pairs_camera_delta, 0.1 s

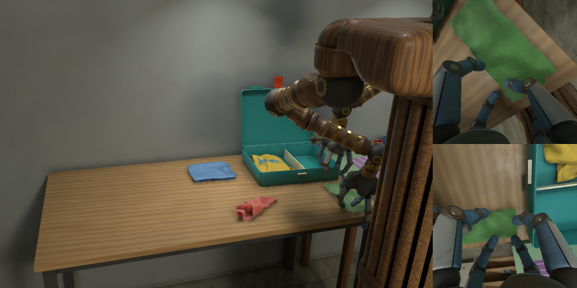R 519 112 1866, -3 93 37, 62 -27 73, 74, tips 0 -60 179, 35 0 179, 0 34 179, -35 0 179. L 556 247 1736, -16 74 65, 95 -5 29, 26, tips 0 12 179, 70 0 179, 0 -34 179, -115 0 177. Base. Camera 872, 3 -93 -37

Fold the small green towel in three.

R: position x=+0 y=+0 z=+0 grip=+1 thumb thumb_x=+0 thumb_y=+0 thumb_z=-1 index index_x=+1 index_y=+0 index_z=+0 middle middle_x=+0 middle_y=+1 middle_z=-1 ring ring_x=+0 ring_y=+0 ring_z=+0 | L: position x=+1 y=-7 z=-2 rotation rx=+0.5 ry=+0.4 rz=-0.9 grip=+1 thumb thumb_x=+0 thumb_y=+0 thumb_z=+0 index index_x=+0 index_y=+0 index_z=+0 middle middle_x=+0 middle_y=+0 middle_z=+0 ring ring_x=+1 ring_y=+0 ring_z=+0 | base forward=+0 left=+0 turn_left=+0.0
